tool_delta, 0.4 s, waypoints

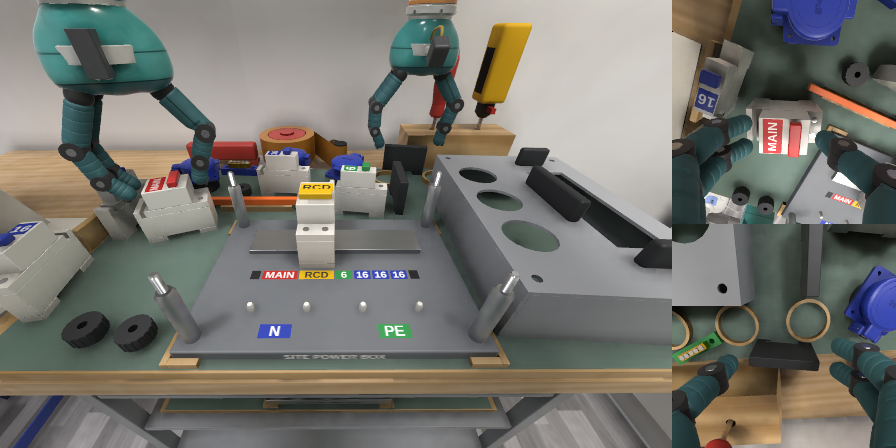R 118 133 411, 0 100 0, -100 0 1, 80, tips 0 -49 146, 12 48 146, -12 48 146. L -194 130 259, 0 100 0, 93 0 36, 54, tips 0 36 145, 12 -35 147, -12 -35 146. Base. Head 0 37. Camera 215, 0 60 80, 100 0 0

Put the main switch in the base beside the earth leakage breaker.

R500501500500500499501t500499500i500500500m500500500 L500500508501500499481t500486498i500511499m500511499 B500500500 E500499
